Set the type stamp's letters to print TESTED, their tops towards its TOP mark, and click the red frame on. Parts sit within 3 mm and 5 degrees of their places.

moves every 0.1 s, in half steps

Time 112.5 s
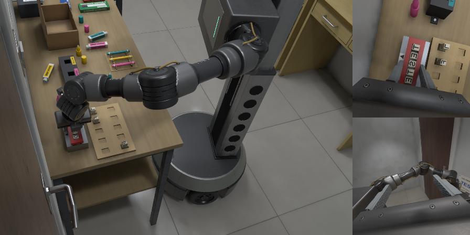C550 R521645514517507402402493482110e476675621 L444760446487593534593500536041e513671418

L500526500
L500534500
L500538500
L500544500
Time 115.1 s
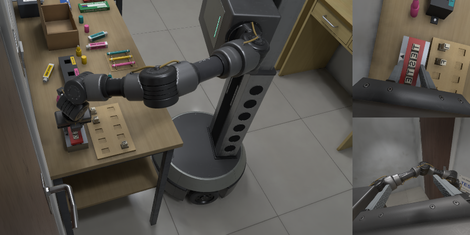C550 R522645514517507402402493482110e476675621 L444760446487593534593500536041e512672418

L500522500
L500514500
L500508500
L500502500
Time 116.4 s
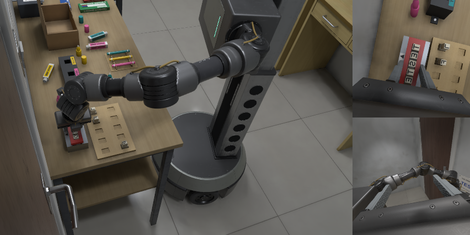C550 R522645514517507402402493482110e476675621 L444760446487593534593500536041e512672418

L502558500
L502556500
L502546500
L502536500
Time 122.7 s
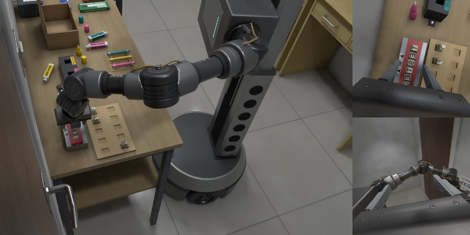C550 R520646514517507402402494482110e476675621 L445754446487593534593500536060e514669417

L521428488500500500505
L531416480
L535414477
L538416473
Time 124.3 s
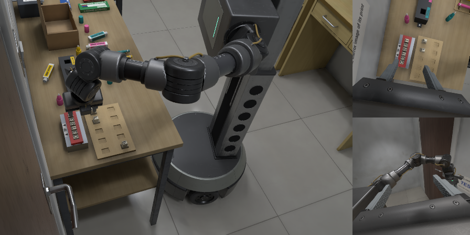C550 R520646514517507402402494482110e476675621 L455728438487593533593500536065e527652408

done
